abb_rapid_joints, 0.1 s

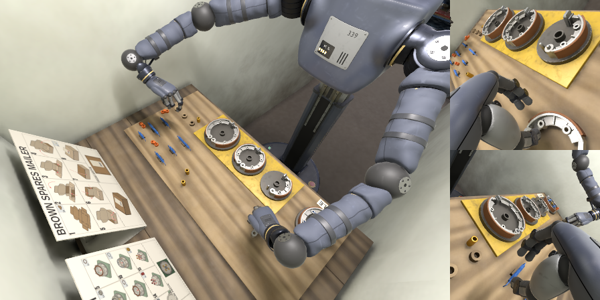R joints 65 48 -75 45 125 -98 -125, 524 -369 144, 1 24 -97, -44 87 21, 31, tips 15 24 124, 23 69 125, 6 70 126, -10 40 66, -22 39 59. L joints 53 23 -46 48 84 -93 -102, 570 198 74, 0 0 -100, 41 91 0, 36, tips 15 -21 125, 23 -72 125, 6 -73 126, -10 -40 66, -22 -39 60. Torso joints 786. Base. Camera 806 239 800, -39 -40 -83, -75 66 3
T_ROB_R: MoveAbsJ [65.0,48.4,-74.7,45.5,125.4,-98.0,-125.2], vmax, fine, tool0;
T_ROB_R: g_MoveTo 31.1;
T_ROB_R: Set_thumb [14.6,23.5,124.0];
T_ROB_R: Set_index [23.4,69.2,125.2];
T_ROB_R: Set_middle [6.2,70.0,125.9];
T_ROB_R: Set_ring [-10.0,40.1,65.9];
T_ROB_R: Set_little [-21.5,38.9,59.4];
T_ROB_L: MoveAbsJ [52.7,23.3,-45.9,48.0,84.1,-92.6,-102.1], vmax, fine, tool0;
T_ROB_L: g_MoveTo 36.1;
T_ROB_L: Set_thumb [15.4,-21.1,124.6];
T_ROB_L: Set_index [23.4,-71.7,125.5];
T_ROB_L: Set_middle [6.4,-72.6,125.7];
T_ROB_L: Set_ring [-9.7,-40.3,65.6];
T_ROB_L: Set_little [-21.6,-39.0,59.5];
Set_torso [786.3];
Set_base [0.0,0.0,0.0];

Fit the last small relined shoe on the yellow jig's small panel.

T_ROB_R: MoveAbsJ [65.0,48.3,-74.8,45.3,125.4,-98.1,-125.3], vmax, fine, tool0;
T_ROB_R: g_MoveTo 31.2;
T_ROB_R: Set_thumb [14.7,23.0,124.0];
T_ROB_R: Set_index [23.4,69.1,125.3];
T_ROB_R: Set_middle [6.2,70.1,125.8];
T_ROB_R: Set_ring [-10.1,40.2,65.6];
T_ROB_R: Set_little [-20.8,38.8,59.0];
T_ROB_L: MoveAbsJ [52.6,22.3,-46.3,45.6,83.6,-92.1,-104.3], vmax, fine, tool0;
T_ROB_L: g_MoveTo 36.5;
T_ROB_L: Set_thumb [15.6,-20.5,124.6];
T_ROB_L: Set_index [23.3,-71.7,125.4];
T_ROB_L: Set_middle [6.4,-72.7,125.6];
T_ROB_L: Set_ring [-9.8,-40.2,65.6];
T_ROB_L: Set_little [-21.0,-38.9,59.5];
